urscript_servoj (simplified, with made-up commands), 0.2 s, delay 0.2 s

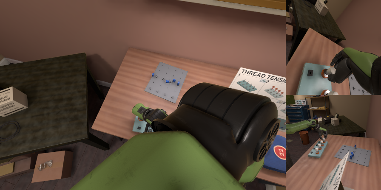R joints -35 6 126 -53 -9, 293 -189 80, 3 -17 -99, 98 18 0, 29, tips 15 25 125, 24 69 125, 6 68 125, -10 41 66. Torso joints 849. Base. Head -40 62. Camera 99 -42 785, 36 -30 -88, -64 -77 0
servoj([-0.6048, 0.0977, 2.2024, -0.9300, -0.1520])
rq_move(178)
set_thumb([0.015, 0.025, 0.125])
set_index([0.024, 0.069, 0.125])
set_middle([0.006, 0.068, 0.125])
set_ring([-0.010, 0.041, 0.066])
set_torso([0.849])
set_base([0.000, 0.000, 0.0000])
set_head([-0.6983, 1.0819])

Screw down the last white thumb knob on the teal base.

servoj([-0.6363, 0.0572, 2.1960, -0.8405, -0.4593])
rq_move(179)
set_thumb([0.016, 0.025, 0.124])
set_middle([0.006, 0.069, 0.125])
set_ring([-0.009, 0.041, 0.066])
set_base([0.000, 0.000, -0.0005])
set_head([-0.6968, 1.0819])
